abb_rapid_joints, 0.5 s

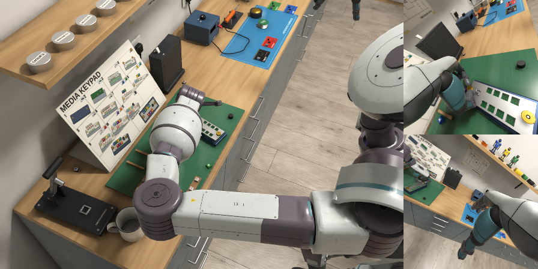R joints 102 132 -47 130 112 -70 12, 326 -561 405, 0 0 -100, 100 -9 0, 119, tips 21 -14 152, 30 130 154, 6 130 155. L joints 111 22 -96 98 64 -49 31, 711 -162 42, 0 0 -100, -60 80 0, 3, tips 24 -41 134, 26 -74 136, 9 -54 93. Torso joints 439. Camera 262 696 1097, 27 -58 -77, -90 -43 1
T_ROB_R: MoveAbsJ [102.0,131.6,-46.7,129.7,111.8,-70.4,11.7], vmax, fine, tool0;
T_ROB_R: g_MoveTo 119.0;
T_ROB_R: Set_thumb [21.3,-13.6,151.9];
T_ROB_R: Set_index [29.9,129.6,153.6];
T_ROB_R: Set_middle [5.8,130.3,154.5];
T_ROB_L: MoveAbsJ [110.5,22.4,-95.9,98.5,64.2,-49.4,31.3], vmax, fine, tool0;
T_ROB_L: g_MoveTo 2.7;
T_ROB_L: Set_thumb [23.6,-41.0,134.0];
T_ROB_L: Set_index [26.5,-74.3,136.3];
T_ROB_L: Set_middle [8.7,-54.1,93.0];
Set_torso [439.1];

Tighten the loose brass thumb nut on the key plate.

T_ROB_R: MoveAbsJ [102.0,131.7,-47.0,129.7,111.7,-70.2,11.7], vmax, fine, tool0;
T_ROB_R: Set_thumb [21.2,-13.5,151.9];
T_ROB_R: Set_index [30.0,129.5,153.6];
T_ROB_L: MoveAbsJ [110.9,21.7,-96.1,93.0,83.2,-45.4,1.4], vmax, fine, tool0;
T_ROB_L: g_MoveTo 0.0;
T_ROB_L: Set_thumb [24.8,-46.1,130.6];
T_ROB_L: Set_index [27.6,-69.8,133.2];
T_ROB_L: Set_middle [8.7,-54.0,87.2];
Set_torso [440.2];
